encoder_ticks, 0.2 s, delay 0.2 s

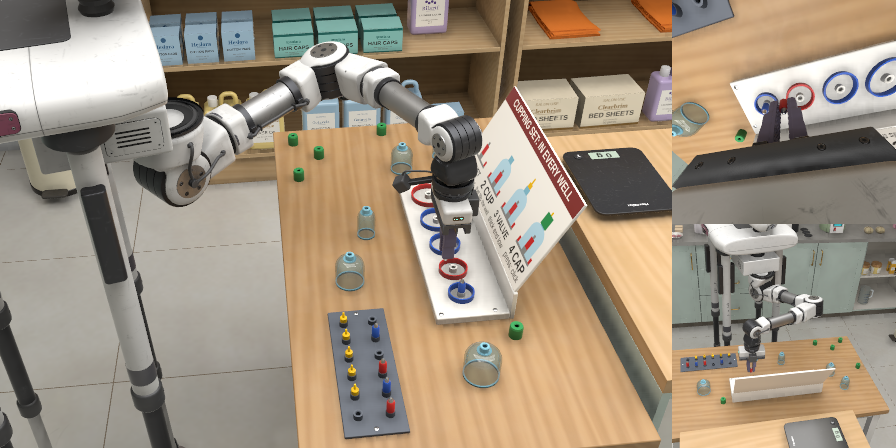R joints -27 101 84 105 78 93 114, 672 -215 93, 0 -1 -100, 22 98 -1, 12. Torso joints 539. Base. Camera 163 -1193 991, 24 76 -61, 95 -31 -2
1735,3193,3002,3247,2933,3103,3344,12,539,0,0,2048

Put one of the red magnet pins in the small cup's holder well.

1715,3168,3033,3221,2969,3085,3396,0,539,0,0,2048
